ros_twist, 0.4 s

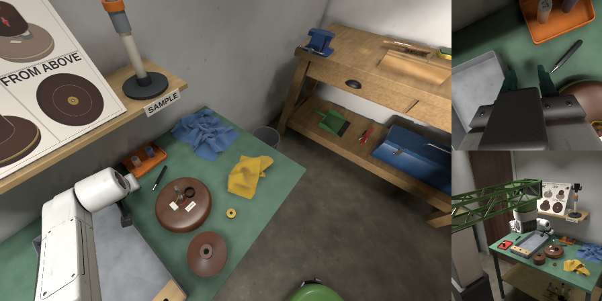R 901 237 73, 47 -3 -88, -7 -100 0, 46. Base. Head -40 53. Camera 499 148 631, 46 -38 -80, -64 -77 0

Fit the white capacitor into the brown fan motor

twist: {linear: {x: 0.174, y: -0.114, z: 0.005}, angular: {x: -0.04, y: -0.40, z: -0.18}}
gripper: {position: 0.046}
cmd_vel: {linear: {x: 0.000, y: 0.000}, angular: {z: 0.000}}
head: {pan: 0.00, tilt: 0.00}
